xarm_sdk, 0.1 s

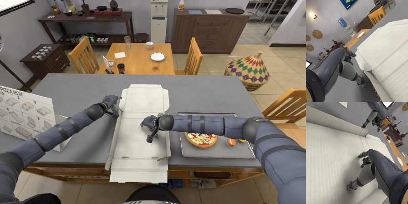R 459 40 13, 1 0 -100, 62 78 1, 71, tips 15 -13 122, 15 103 124, 6 43 74, -10 40 66, -21 39 60. L 608 244 55, 37 -9 -93, -90 21 -38, 70, tips 15 12 123, 15 -101 125, 6 -44 74, -10 -40 66, -22 -39 59. Base. Camera 125 3 679, 64 2 -77, 4 -100 0
right.set_servo_cartesian([458.8, 39.7, 13.1, 179.5, 0.2, 141.6])
right.set_gripper_position(628)
right.move_thumb(15.1, -12.6, 122.4)
right.move_index(15.1, 103.2, 124.2)
right.move_middle(6.0, 43.4, 73.8)
right.move_ring(-10.4, 40.0, 66.1)
right.move_little(-21.1, 39.2, 60.0)
left.set_servo_cartesian([608.4, 244.5, 55.0, -157.9, 0.0, -103.1])
left.set_gripper_position(617)
left.move_thumb(15.4, 12.3, 122.8)
left.move_index(15.3, -101.0, 125.2)
left.move_middle(6.2, -43.7, 74.3)
left.move_ring(-9.6, -40.4, 65.7)
left.move_little(-21.6, -39.2, 59.2)
base.move(0.0, 0.0, 0.0)

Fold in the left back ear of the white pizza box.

right.set_servo_cartesian([457.8, 38.2, 5.3, 179.8, 0.1, 141.5])
right.set_gripper_position(492)
right.move_thumb(16.3, -7.7, 123.4)
right.move_index(16.1, 91.5, 126.9)
right.move_middle(6.0, 43.4, 73.9)
right.move_ring(-10.5, 39.9, 65.9)
right.move_little(-21.4, 39.2, 60.3)
left.set_servo_cartesian([623.8, 228.2, 54.0, -157.9, -0.1, -103.2])
left.move_thumb(15.2, 12.5, 123.5)
left.move_index(15.4, -104.7, 123.7)
left.move_middle(6.2, -43.6, 74.3)
left.move_ring(-9.7, -40.3, 65.6)
left.move_little(-21.3, -39.3, 59.5)
